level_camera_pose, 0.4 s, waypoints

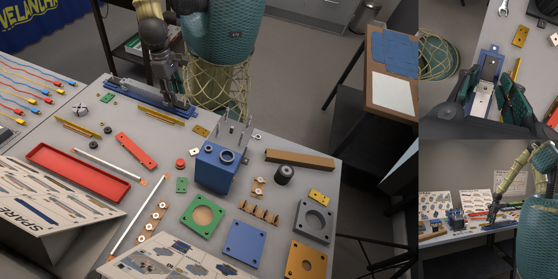R -82 593 680, 25 96 -11, -40 0 -92, 44. Base. Camera 668, 6 78 62, 100 -8 0
R479648420525596489460500408044 B500500500

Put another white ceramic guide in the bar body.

R484640407518598488445500416044
